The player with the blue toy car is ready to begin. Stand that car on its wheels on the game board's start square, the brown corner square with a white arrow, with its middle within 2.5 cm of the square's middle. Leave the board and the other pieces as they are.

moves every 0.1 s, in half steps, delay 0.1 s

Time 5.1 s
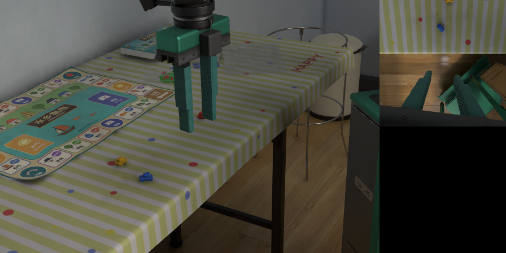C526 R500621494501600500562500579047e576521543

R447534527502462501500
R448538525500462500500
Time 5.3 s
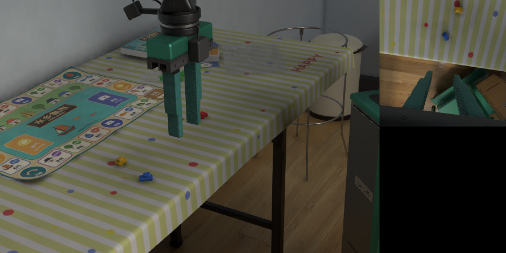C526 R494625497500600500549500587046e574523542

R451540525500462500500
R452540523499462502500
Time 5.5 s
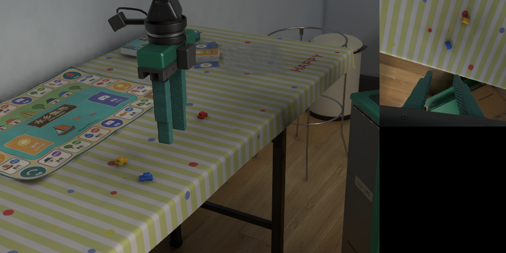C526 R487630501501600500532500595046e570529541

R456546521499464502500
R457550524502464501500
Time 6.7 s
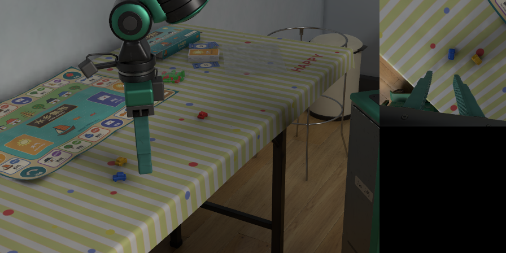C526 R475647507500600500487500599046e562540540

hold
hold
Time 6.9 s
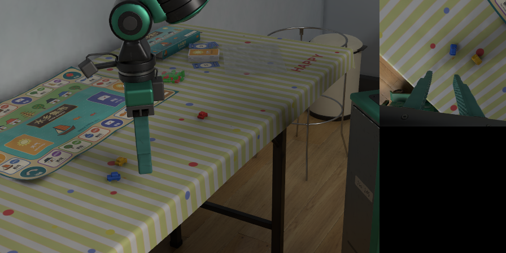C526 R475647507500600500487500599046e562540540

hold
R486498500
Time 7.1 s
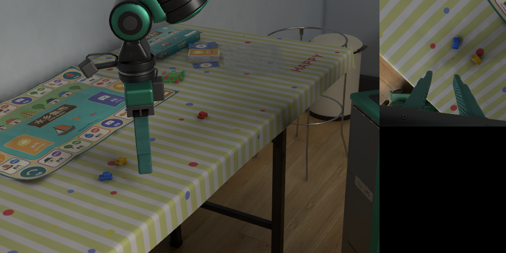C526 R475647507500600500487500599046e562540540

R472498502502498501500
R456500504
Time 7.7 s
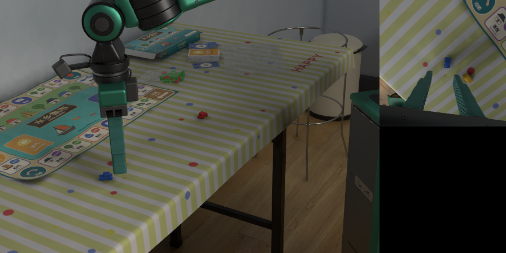C526 R462648509500600500485500599046e557553537

R489530502
R498522499
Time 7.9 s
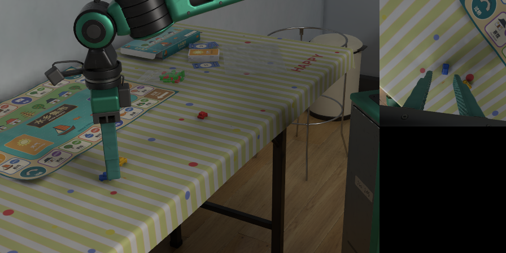C526 R460651509500600500484500599046e554559536

R500516497
R500506497
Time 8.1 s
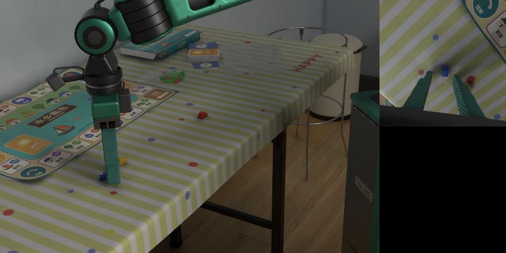C526 R460654509500600500484500599046e554560536

hold
hold
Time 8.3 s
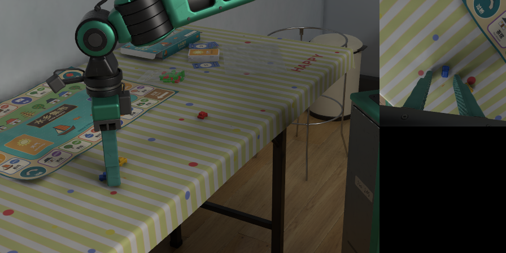C526 R460654509500600500484500599046e554560536

R500498497500498500460
R500498497500498500460
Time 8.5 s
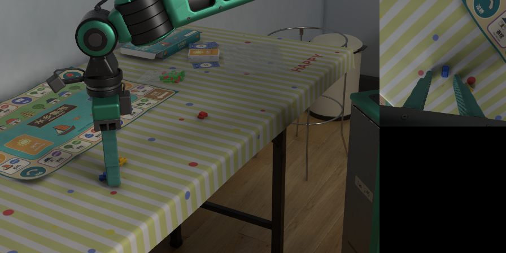C526 R460654509500600500484500599046e554560536

R498500499502500501460
R500500500502500501460
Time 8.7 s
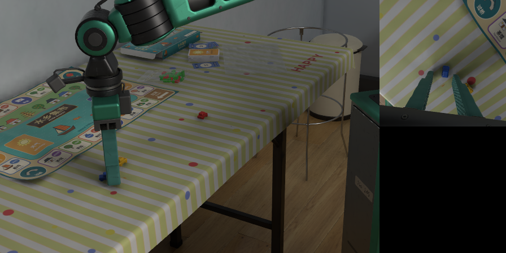C526 R460654509500600500484500599025e554560536

R501500498500500500500
hold
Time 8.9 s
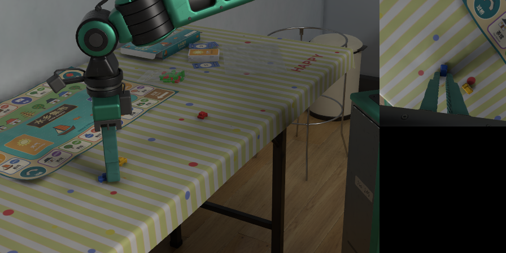C526 R460654509499600500484500599014e554560536

R500496497
R500482497
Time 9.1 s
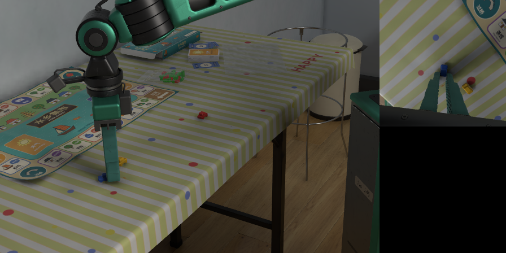C526 R460654509499600500484500599014e554560536

R500464500
R501448506
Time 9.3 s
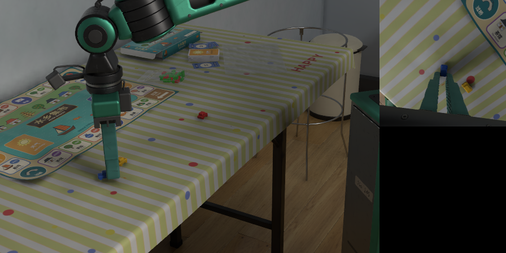C526 R460652509499600500484500599014e554559536

R501444508
R501466506
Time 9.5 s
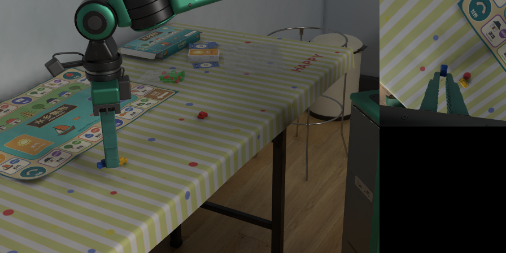C526 R460645510499600500484500599014e555556536

hold
hold
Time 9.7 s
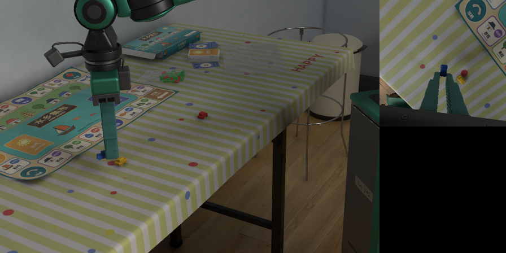C526 R460643511499600500484500599014e556554537

hold
hold
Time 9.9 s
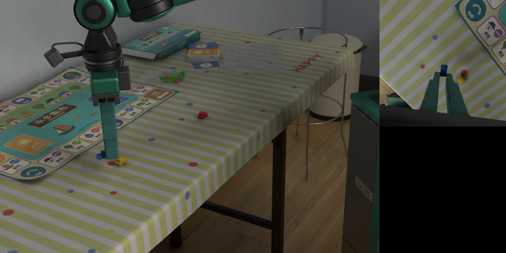C526 R460643511499600500484500599014e556555537

hold
R500498497
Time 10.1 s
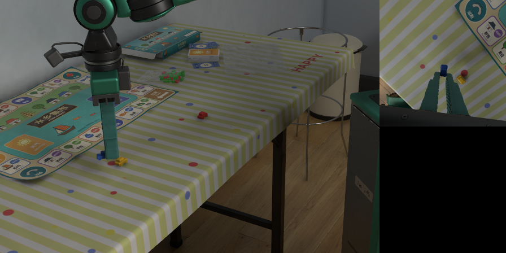C526 R460643511499600500484500599014e556555537

hold
hold
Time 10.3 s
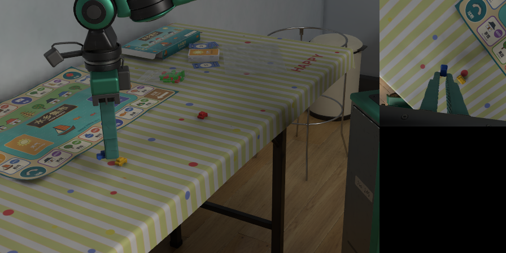C526 R460643511499600500484500599014e556555537

R500500497
hold
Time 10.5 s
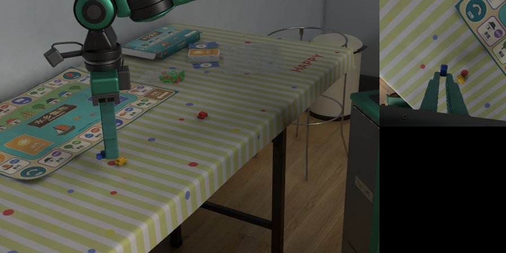C526 R460643511499600500484500599014e556555536

hold
R506496523
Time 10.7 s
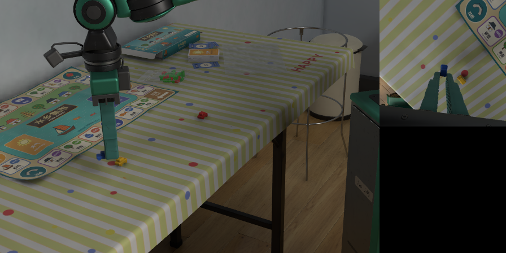C526 R460643510499600500484500599014e556555536

R511494551
R515492576
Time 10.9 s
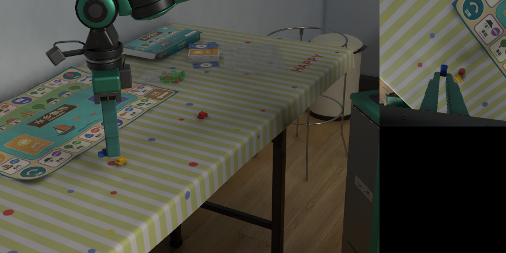C526 R461642515499600500484500599014e556553538

R518492593
R519492599
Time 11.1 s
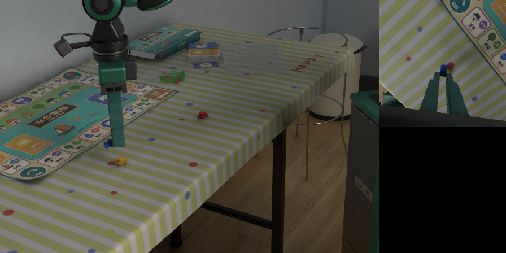C526 R462642524499600500484500599014e557547544

R521494600
R521494603501500498500
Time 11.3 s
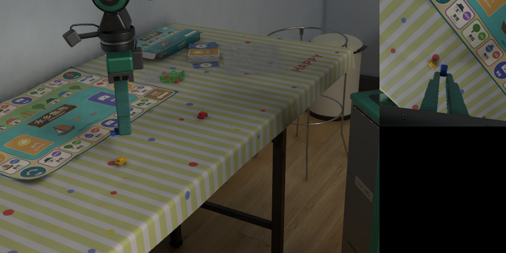C526 R465641535499600500484500599014e559540551

R521494603
R521496603
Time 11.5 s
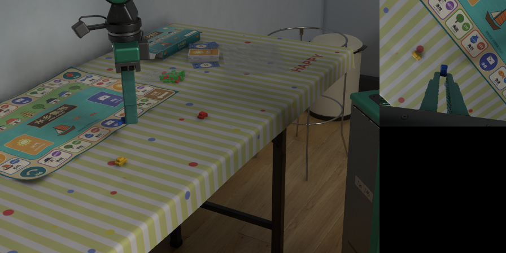C526 R467641546500600500484500599014e561536558

R520496604
R519498599
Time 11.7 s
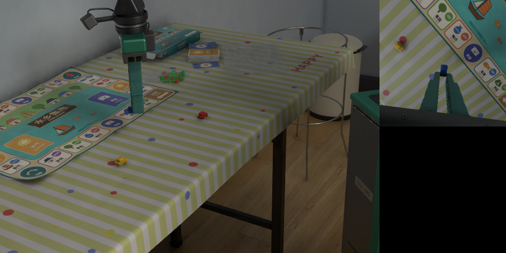C526 R469641558500600500484500599014e563532565

R521500603
R521500600
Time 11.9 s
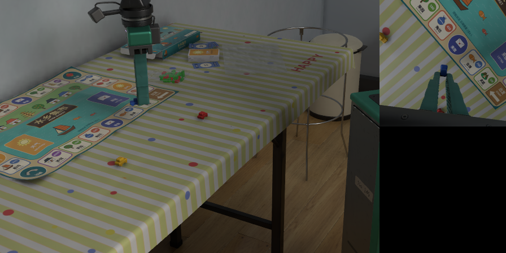C526 R471641570500600500484500599014e564529571

R521502603
R520502601
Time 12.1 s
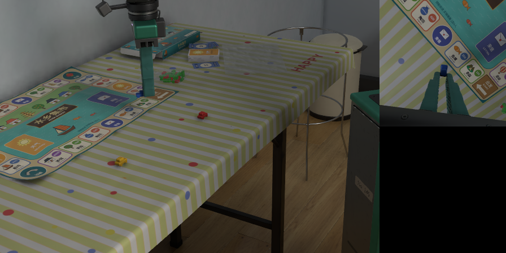C526 R473641581500600500484500599014e566527576

R520506601e502508570
R520516597
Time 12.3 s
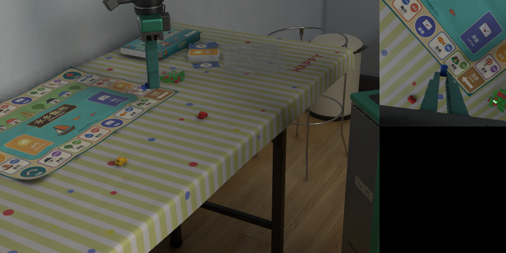C526 R475641593500600500484500599014e568526582

R520524594
R515536566
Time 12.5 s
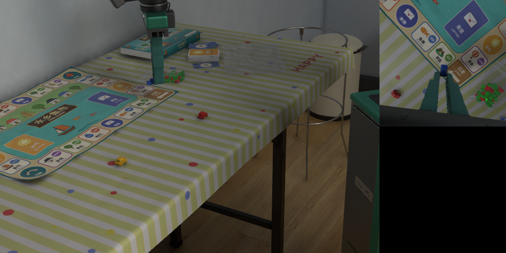C526 R477644604500600500484500599014e569526588

R510546541
R505540518
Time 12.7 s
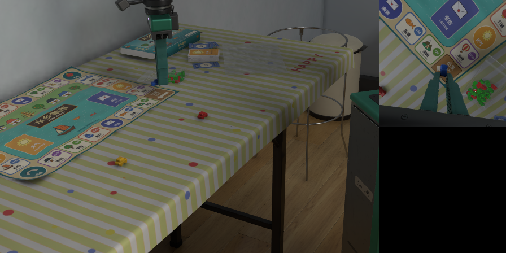C526 R479648611500600500484500599014e568527592

R502526504
R500516500
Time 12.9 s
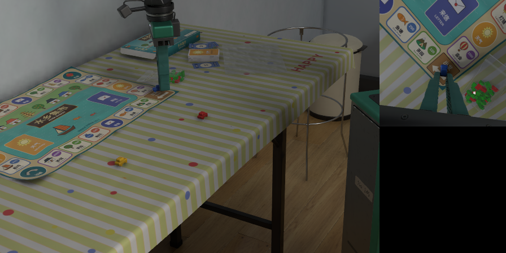C526 R479652612500600500484500599014e567529594

R500506497500500500526
R500500497
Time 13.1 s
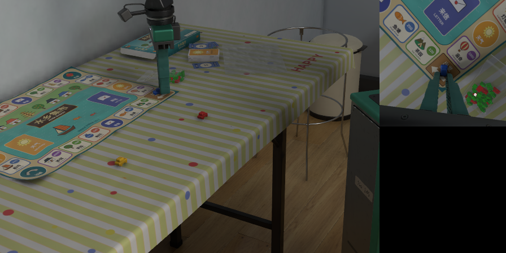C526 R479654612500600500484500599014e567530594

hold
hold
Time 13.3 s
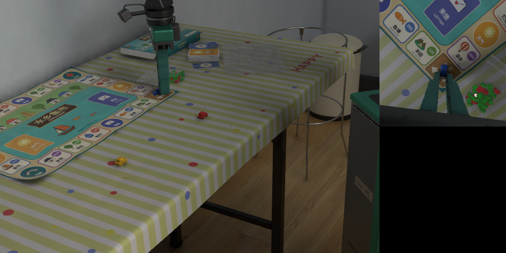C526 R479654612500600500484500599014e567530594

hold
hold
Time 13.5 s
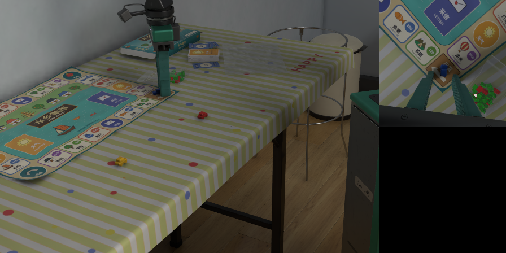C526 R479654612500600500484500599040e567530594

R501496498
R501476498
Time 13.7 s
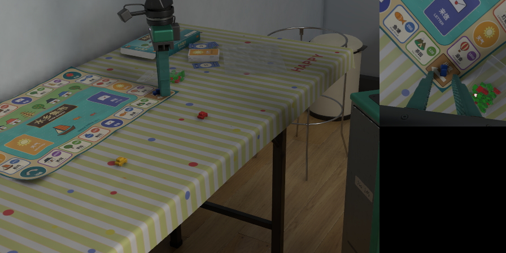C526 R479654612500600500484500599040e567530594

R501452498
R500428497
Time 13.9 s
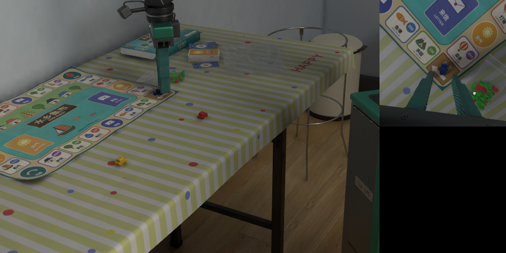C526 R479650612500600500484500599040e567529594

R500418497
R500426497
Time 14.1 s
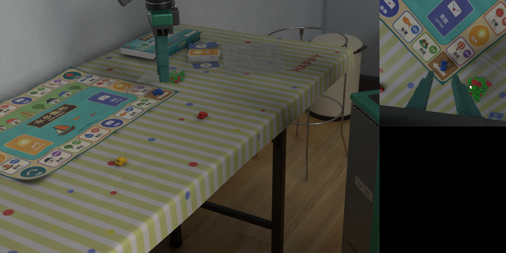C526 R479642612500600500484500599040e569526593

R501446498
R501470498
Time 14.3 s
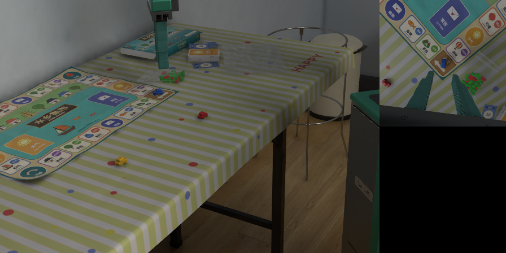C526 R479635612500600500484500599040e572523592

hold
hold
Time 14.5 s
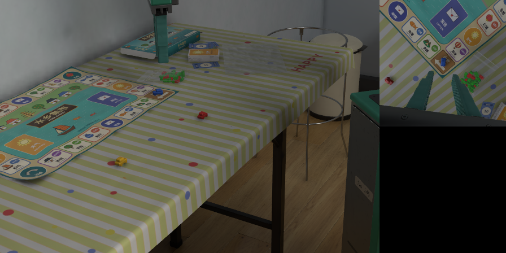C526 R479632612500600500484500599040e573522591

hold
hold
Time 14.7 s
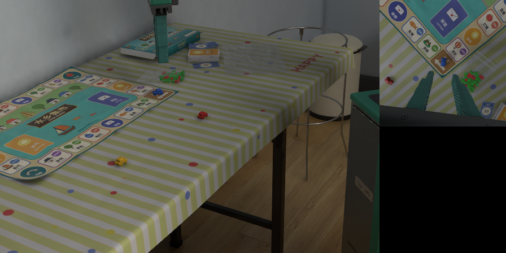C526 R479633612500600500484500599040e573522591

hold
hold
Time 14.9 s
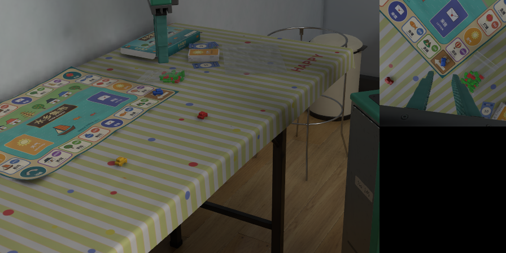C526 R479633612500600500484500599040e573522591

hold
hold
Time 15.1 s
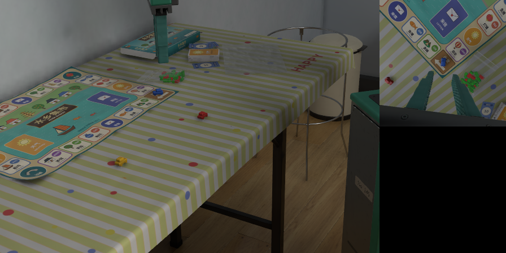C526 R479633612500600500484500599040e573522591

hold
hold
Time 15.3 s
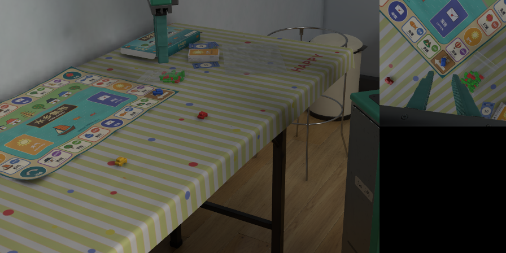C526 R479633612500600500484500599040e573522591

done
